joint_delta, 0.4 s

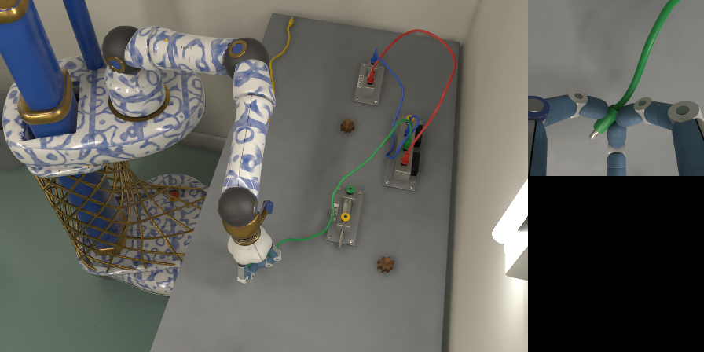R joints 28 71 -73 84 -104 -78 136, 304 -496 50, 13 0 -99, 43 -90 6, 7, tips 0 -17 132, 4 5 130, -9 6 129. Torso joints 526. Base. Camera 243 -1046 1174, 8 57 -82, 99 -14 0

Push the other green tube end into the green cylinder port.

R445378568705692518428493t500514491i490487489m511493490 B500500500
